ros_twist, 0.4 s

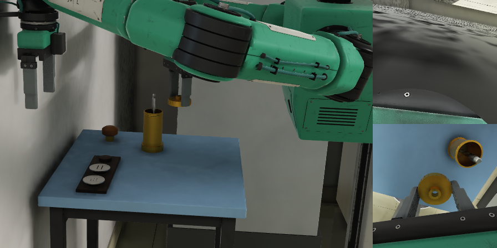R 402 -61 156, -1 1 -100, 49 -87 -1, 56. L 640 353 261, 0 0 -100, 0 -100 0, 110. Camera 335 1450 557, 3 -95 -30, -100 -4 4

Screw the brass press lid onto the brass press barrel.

right_twist: {linear: {x: 0.127, y: -0.082, z: 0.093}, angular: {x: 0.01, y: -0.01, z: 0.89}}
right_gripper: {position: 0.047}
left_twist: {linear: {x: 0.000, y: -0.001, z: 0.000}, angular: {x: 0.00, y: 0.00, z: 0.00}}
left_gripper: {position: 0.110}
